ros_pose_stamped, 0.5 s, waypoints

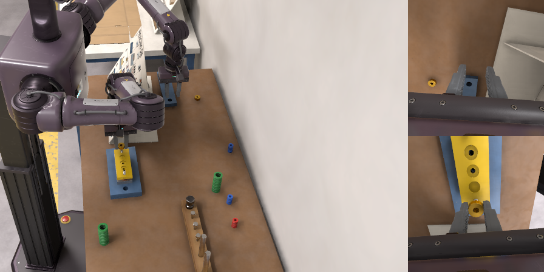R 240 61 99, 0 0 -100, -96 -28 0, 23. L 394 319 151, 0 0 -100, -96 -28 0, 32. Base. Camera 526 -1164 1401, 1 71 -70, 99 8 8
right_pose: {position: {x: 0.2404, y: 0.0614, z: 0.0991}, orientation: {x: 0.801, y: -0.599, z: 0.000, w: 0.000}}
right_gripper: {position: 0.0235}
left_pose: {position: {x: 0.3943, y: 0.3188, z: 0.1514}, orientation: {x: 0.800, y: -0.601, z: 0.002, w: 0.001}}
left_gripper: {position: 0.0325}
base: {forward: 0.0000, left: 0.0000, turn_left: 0.000}

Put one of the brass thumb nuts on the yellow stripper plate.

right_pose: {position: {x: 0.2406, y: 0.0614, z: 0.0926}, orientation: {x: 0.801, y: -0.599, z: -0.001, w: 0.000}}
right_gripper: {position: 0.0000}
left_pose: {position: {x: 0.3942, y: 0.3189, z: 0.1514}, orientation: {x: 0.800, y: -0.601, z: 0.002, w: 0.001}}
base: {forward: 0.0000, left: -0.0001, turn_left: 0.000}
